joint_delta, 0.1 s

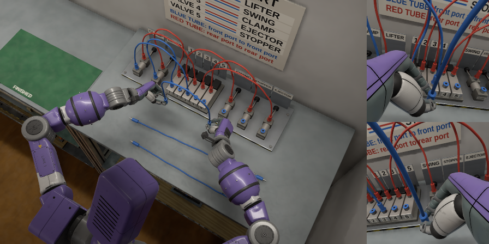R joints 121 40 -89 100 52 -46 106, 647 -22 147, 19 68 -71, 96 -26 1, 2, tips 13 34 124, 16 58 126, 7 45 63, -10 43 56. L joints 126 61 -95 97 77 -34 76, 647 189 147, 20 -68 -71, -96 -28 0, 2, tips 13 -34 124, 16 -58 126, 6 -45 63, -10 -43 55. Torso joints 358. Base. Camera 64 -297 1482, 36 25 -90, 52 -86 -3

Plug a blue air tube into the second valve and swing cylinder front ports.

R497486503480492489513498t502512496i502488496m500500500r500499501 L497490501514399472627498t502487496i502513495m500500500r500500500
